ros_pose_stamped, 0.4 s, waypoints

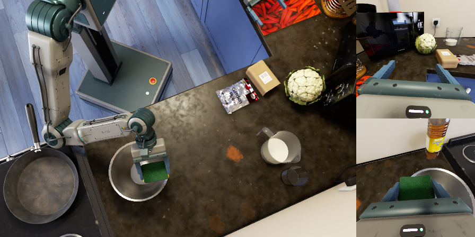R 509 -524 159, 43 -61 -66, -83 -56 -1, 83. L 699 255 118, 84 -51 -19, -54 -83 -15, 110. Camera 612 -563 1243, -9 22 -97, 93 38 0
right_pose: {position: {x: 0.5090, y: -0.5238, z: 0.1593}, orientation: {x: 0.806, y: -0.428, z: 0.364, w: 0.187}}
right_gripper: {position: 0.0827}
left_pose: {position: {x: 0.6987, y: 0.2550, z: 0.1179}, orientation: {x: 0.725, y: -0.265, z: 0.624, w: 0.122}}
left_gripper: {position: 0.1100}

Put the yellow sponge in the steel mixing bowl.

right_pose: {position: {x: 0.4501, y: -0.5388, z: 0.1542}, orientation: {x: 0.794, y: -0.459, z: 0.344, w: 0.200}}
right_gripper: {position: 0.0818}
left_pose: {position: {x: 0.6987, y: 0.2551, z: 0.1177}, orientation: {x: 0.725, y: -0.265, z: 0.624, w: 0.122}}
